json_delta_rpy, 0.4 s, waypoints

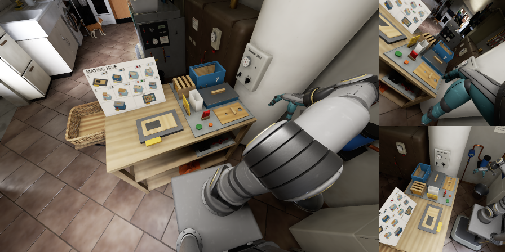R 258 -286 304, 0 0 -100, 100 0 0, 81, tips 13 -10 103, 18 89 104, 3 90 105. Base. Camera 9 142 695, 56 -14 -81, -24 -97 0

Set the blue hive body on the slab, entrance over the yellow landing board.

{"arm": {"position": {"x": 0.5, "y": -0.8, "z": -0.3}, "rotation": {"roll": 0.1, "pitch": 0.1, "yaw": 0.0}}, "base": {"forward": 52.8, "left": -108.1, "turn_left": 3.4}}
